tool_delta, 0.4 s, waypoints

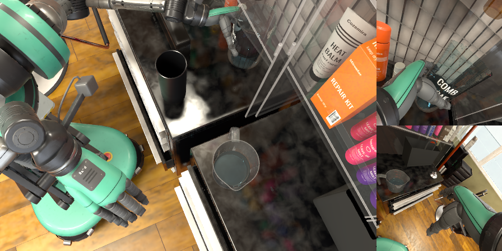R -126 644 86, 0 100 0, 81 0 -59, 96, tips 15 -12 123, 21 106 124, 4 106 125, -13 107 122, -28 104 102. L 174 874 518, 65 37 -66, -71 -1 -70, 94, tips 12 10 123, 20 -99 125, 4 -98 125, -13 -98 121, -28 -92 108. Camera 1030, 1 96 29, 100 -1 0

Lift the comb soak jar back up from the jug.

R498500500500500500500 L491475545520499492485t504451501i500525503m501521499r501507501l500500501
